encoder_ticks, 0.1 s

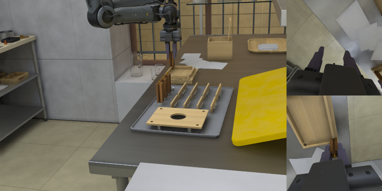R joints 6 -4 -38 83 46 -91 100, 402 -35 87, 0 1 -100, -95 31 1, 21. L joints 1 -1 8 100 -6 -101 20, 436 289 142, 0 0 -100, 38 -92 0, 56. Torso joints 658. Base. Camera 264 -1773 523, -1 94 -34, 100 -2 -7
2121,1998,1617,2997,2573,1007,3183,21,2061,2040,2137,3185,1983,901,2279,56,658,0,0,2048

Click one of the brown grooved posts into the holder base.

2117,1992,1625,2989,2569,1019,3179,0,2060,2040,2137,3185,1983,901,2279,56,658,0,0,2048
